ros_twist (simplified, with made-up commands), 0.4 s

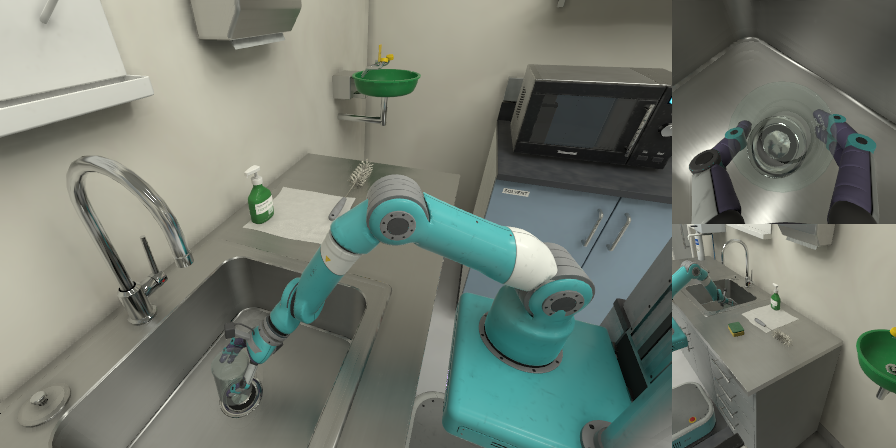R 588 246 809, 55 51 -66, 68 -73 0, 62, tips 0 -40 122, 10 35 123, -10 37 123. Camera 235 493 1429, 33 -76 -57, -92 -38 -2

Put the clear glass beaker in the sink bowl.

twist: {linear: {x: 0.000, y: 0.001, z: -0.022}, angular: {x: 0.00, y: 0.00, z: 0.00}}
gripper: {position: 0.047}
thumb: {thumb_x: 0.000, thumb_y: 0.000, thumb_z: 0.000}
index: {index_x: 0.000, index_y: 0.000, index_z: 0.000}
middle: {middle_x: 0.000, middle_y: 0.000, middle_z: 0.000}
